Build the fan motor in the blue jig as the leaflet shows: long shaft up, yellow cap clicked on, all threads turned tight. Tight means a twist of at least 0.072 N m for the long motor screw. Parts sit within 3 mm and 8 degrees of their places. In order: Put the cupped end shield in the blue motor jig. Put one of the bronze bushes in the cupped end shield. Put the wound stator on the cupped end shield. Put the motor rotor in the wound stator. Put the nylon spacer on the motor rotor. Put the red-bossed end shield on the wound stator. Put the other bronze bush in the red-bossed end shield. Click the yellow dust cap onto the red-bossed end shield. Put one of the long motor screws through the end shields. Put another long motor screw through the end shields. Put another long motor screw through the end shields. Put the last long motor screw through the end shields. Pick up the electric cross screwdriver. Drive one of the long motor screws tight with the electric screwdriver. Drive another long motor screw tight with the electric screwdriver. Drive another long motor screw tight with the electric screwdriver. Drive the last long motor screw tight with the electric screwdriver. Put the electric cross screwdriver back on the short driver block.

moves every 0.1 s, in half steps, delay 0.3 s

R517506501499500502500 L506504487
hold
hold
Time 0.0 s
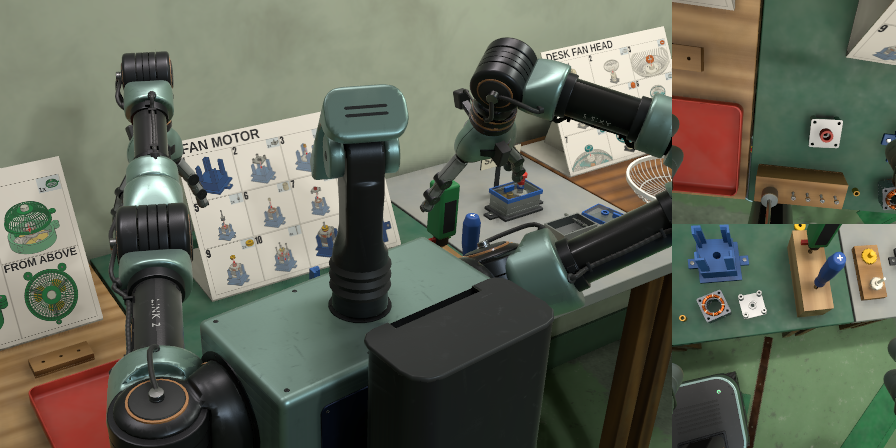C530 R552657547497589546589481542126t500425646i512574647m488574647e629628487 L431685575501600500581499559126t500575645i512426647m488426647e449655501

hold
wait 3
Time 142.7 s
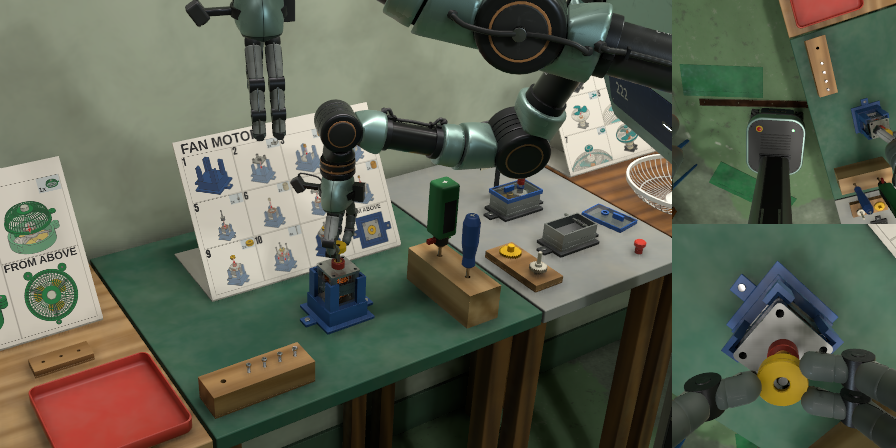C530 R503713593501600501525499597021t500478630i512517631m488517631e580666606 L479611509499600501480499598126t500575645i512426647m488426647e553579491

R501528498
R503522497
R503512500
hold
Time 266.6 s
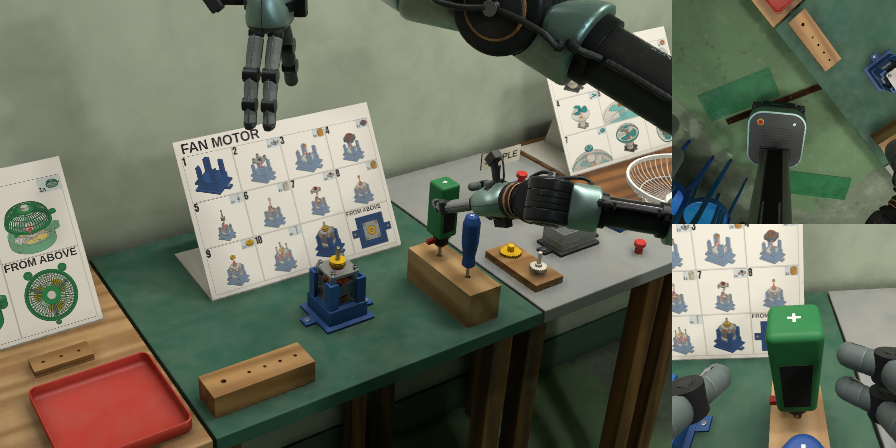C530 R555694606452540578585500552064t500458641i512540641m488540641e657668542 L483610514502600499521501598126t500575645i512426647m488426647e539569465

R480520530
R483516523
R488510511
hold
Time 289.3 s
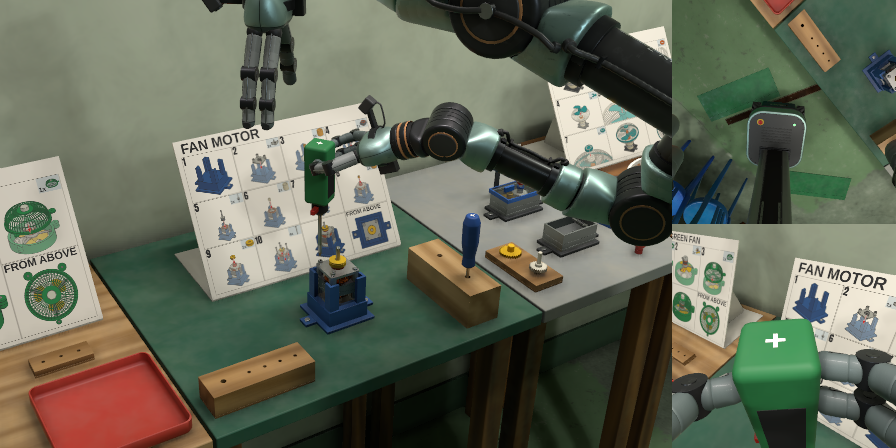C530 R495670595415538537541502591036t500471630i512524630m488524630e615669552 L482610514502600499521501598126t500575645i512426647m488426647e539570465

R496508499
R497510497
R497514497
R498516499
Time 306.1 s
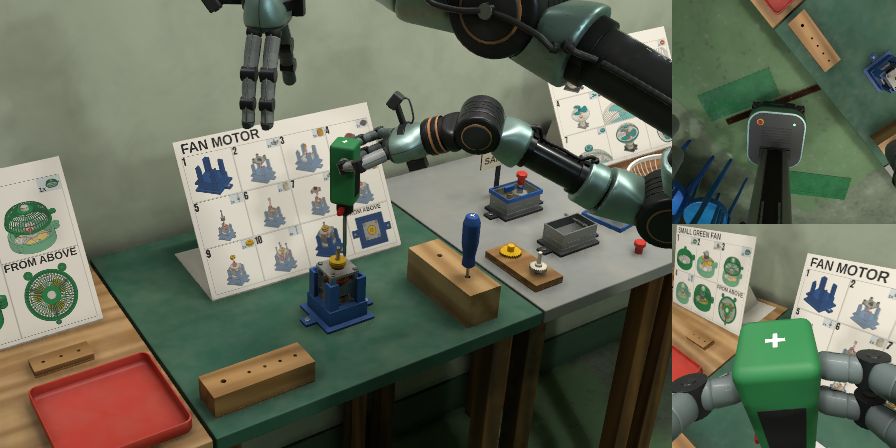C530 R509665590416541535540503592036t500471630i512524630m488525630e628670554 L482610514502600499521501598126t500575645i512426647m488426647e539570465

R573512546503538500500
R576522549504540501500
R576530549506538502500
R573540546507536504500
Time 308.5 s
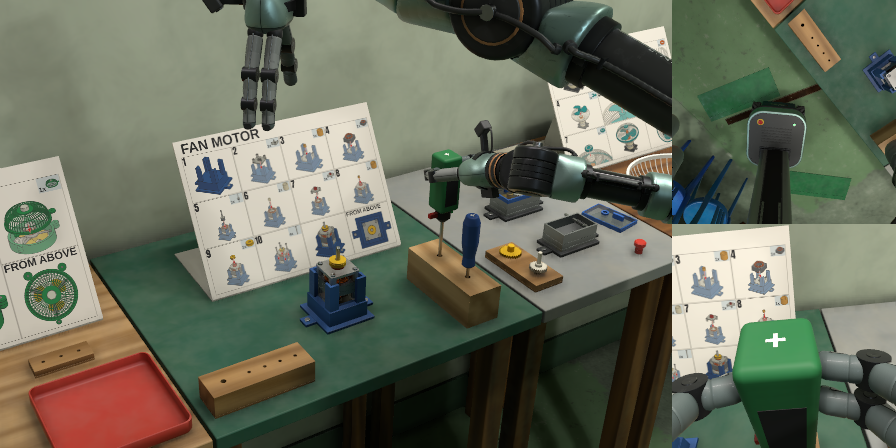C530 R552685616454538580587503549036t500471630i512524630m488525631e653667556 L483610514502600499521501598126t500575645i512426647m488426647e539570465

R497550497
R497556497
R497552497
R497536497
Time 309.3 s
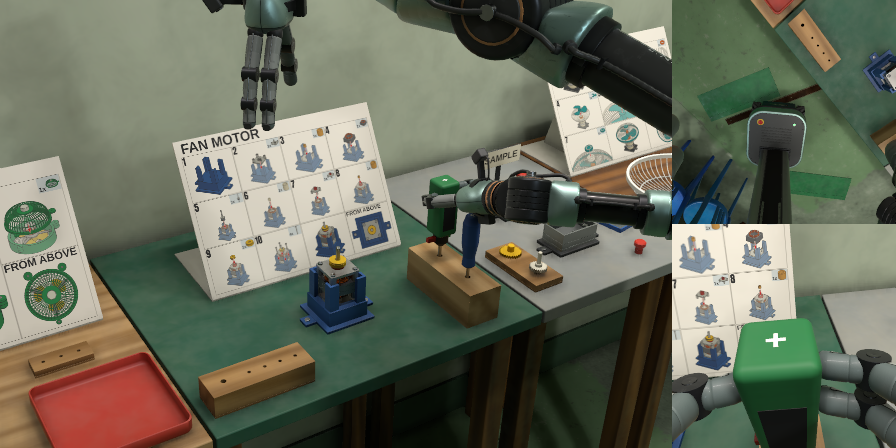C530 R551698616454538580587503549036t500471630i512524630m488525631e652668551 L483610514502600499521501598126t500575645i512426647m488426647e539570465

R497504497t500504498i500497499m500497499
Rt500499500i500501500m500501500
Rt500498500i500502500m500502500
Rt500497500i500503500m500503500
Rt500496501i500504500m500504500
Rt500493505i500509506m500509506
Rt500493507
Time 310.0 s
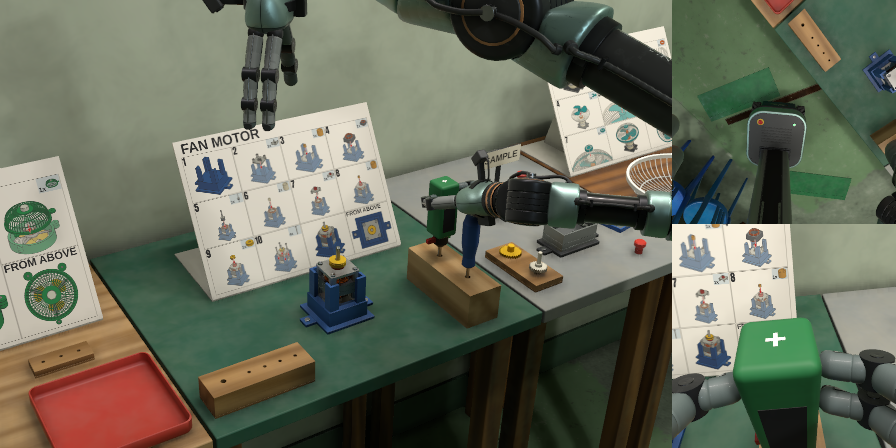C530 R551698616454538580587503549041t500469630i512527631m488527631e652668551 L483610514502600499521501598126t500575645i512426647m488426647e539570465

Ri500507506m500507506
Ri500504503
Rt500498502
Rt500500501i500501501
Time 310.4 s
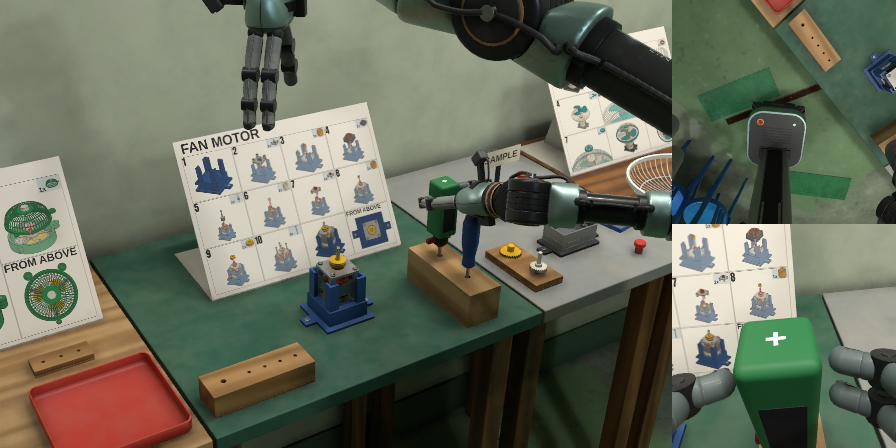C530 R551698616454538580587503549058t500461637i512536637m488536637e652668551 L483610514502600499521501598126t500575645i512426647m488426647e539570465

Rt500501500
Rt500501499
hold
hold
R498502496
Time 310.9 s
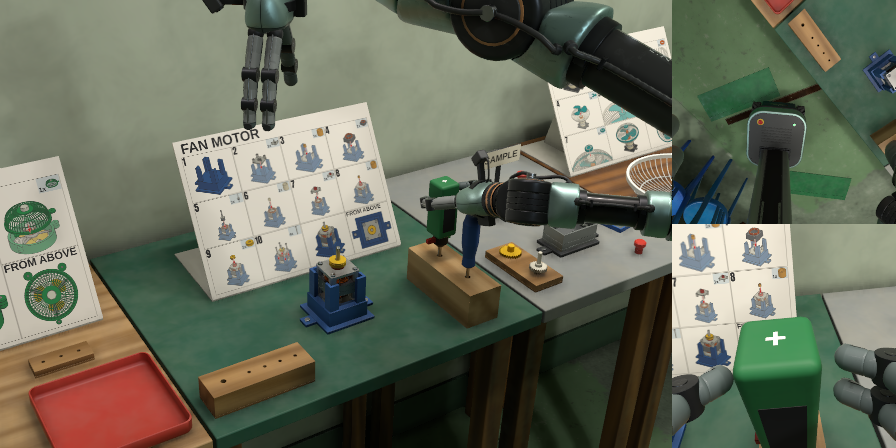C530 R552698616454538580587503549060t500461638i512538639m488538638e652668551 L483610514502600499521501598126t500575645i512426647m488426647e539570465

hold
R501502493
R506496484
R510490472
R515484463
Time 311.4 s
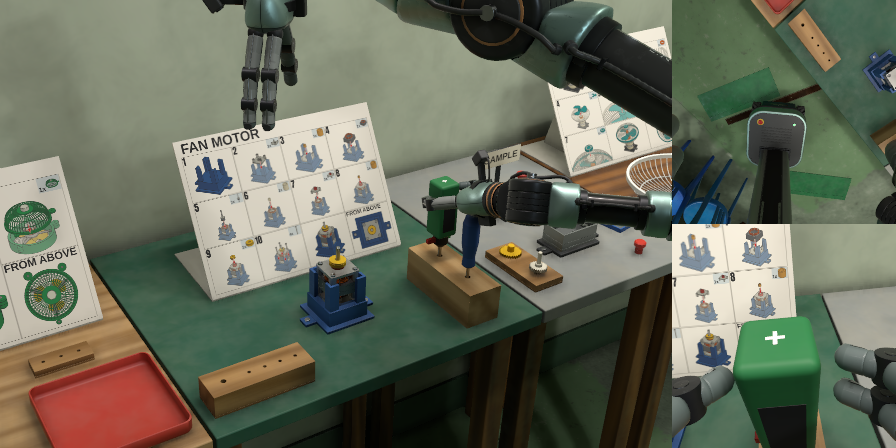C530 R552698615454538580587503549060t500461638i512538639m488538638e652668550 L483610514502600499521501598126t500575645i512426647m488426647e539570465

R519476456
R520462454
R521448457
R517440462
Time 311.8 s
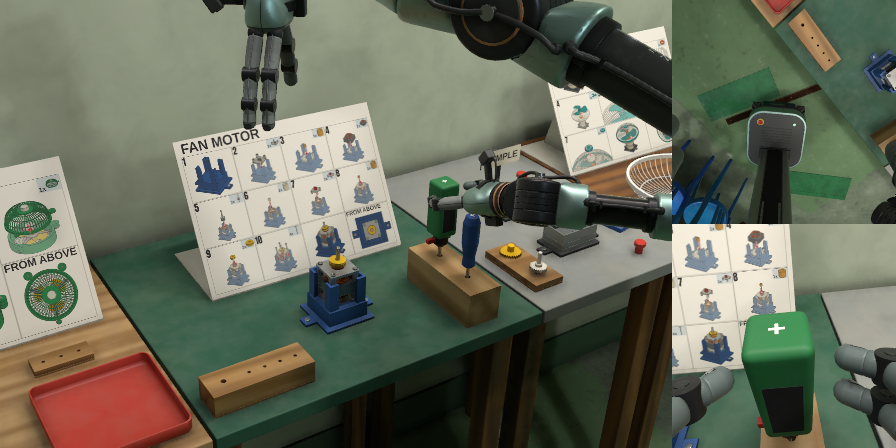C530 R555695610454538580587503549060t500461638i512538639m488538638e657668544 L483610514502600499521501598126t500575645i512426647m488426647e539570465

R514436462
R513442463
R510448467
R508460472
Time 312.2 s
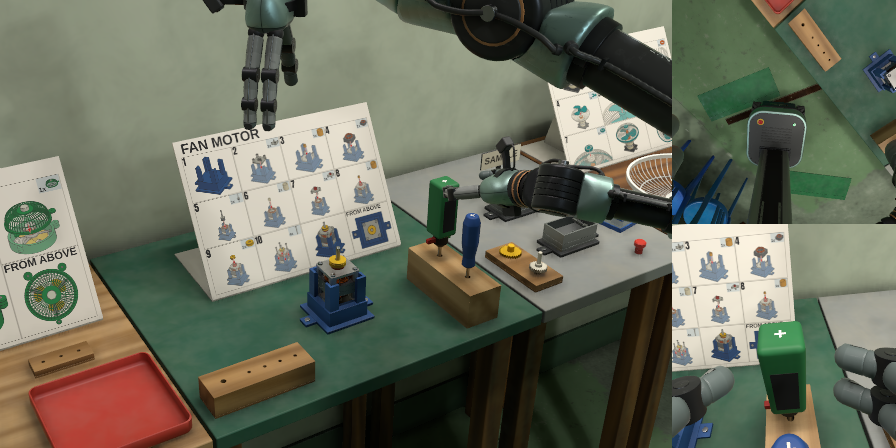C530 R560683602454538580587503549060t500461638i512538639m488538638e661667536 L483610514502600499521501598126t500575645i512426647m488426647e539570465

R504474480
R500488487
hold
hold
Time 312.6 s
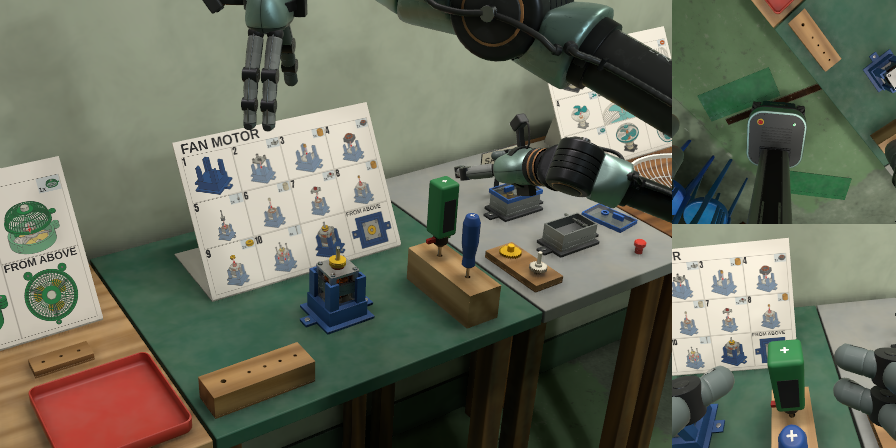C530 R563672596454539580587503549060t500461638i512538639m488538638e661667527 L483610514502600499521501598126t500575645i512426647m488426647e539570465

hold
hold
hold
hold
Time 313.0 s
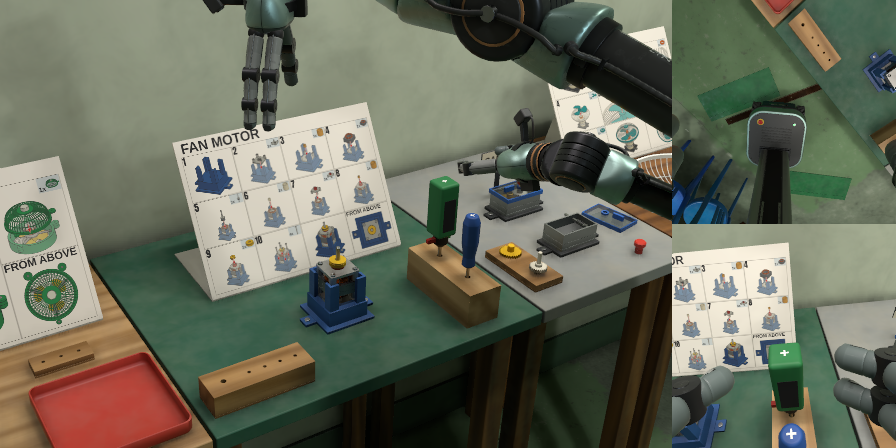C530 R563671596454538580587503549060t500461638i512538639m488538638e661666527 L483610514502600499521501598126t500575645i512426647m488426647e539570465

hold
hold
hold
hold
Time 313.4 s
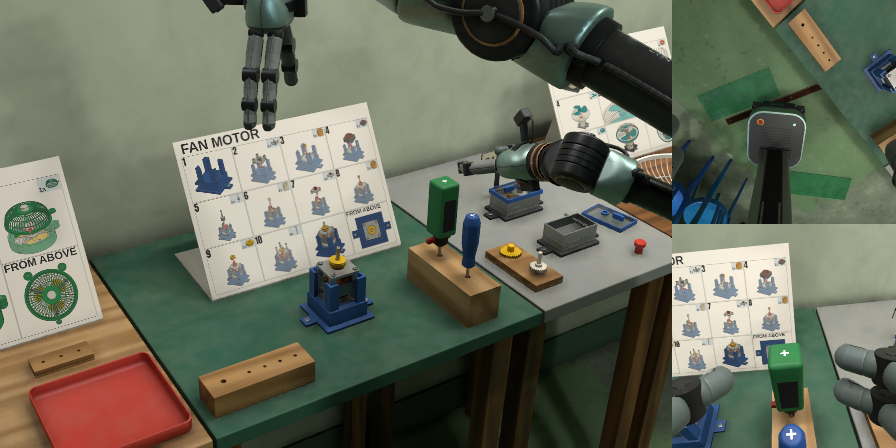C530 R563671596454538580587503549060t500461638i512538639m488538638e661666527 L483610514502600499521501598126t500575645i512426647m488426647e539570465

hold
hold
hold
hold
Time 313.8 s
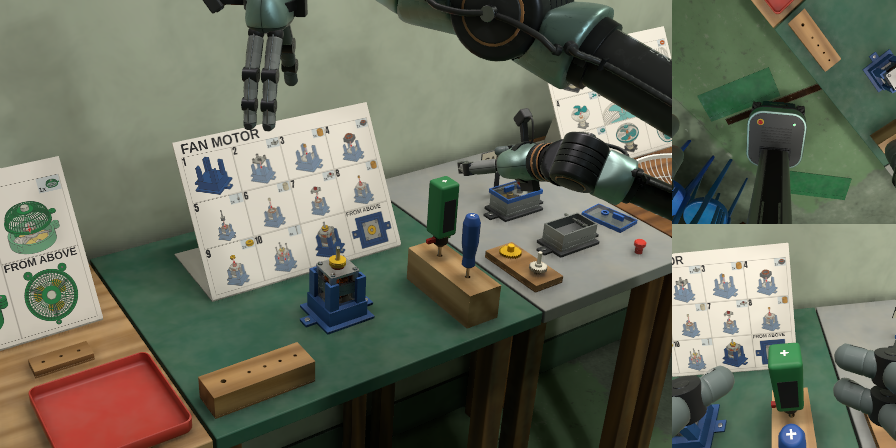C530 R563671596454538580587503549060t500461638i512538639m488538638e661666527 L483610514502600499521501598126t500575645i512426647m488426647e539570465

done
